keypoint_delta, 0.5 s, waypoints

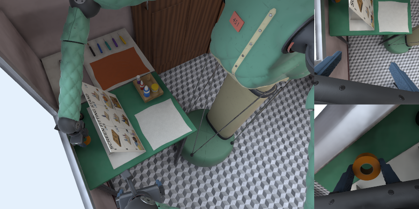R -381 993 341, -1 100 0, -9 0 100, 55. L -56 699 72, -10 91 39, 97 0 25, 110. Base. Camera 1880, 0 87 48, 100 0 0

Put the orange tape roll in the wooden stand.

R506308509500499509502499490 L500500500 B500500500
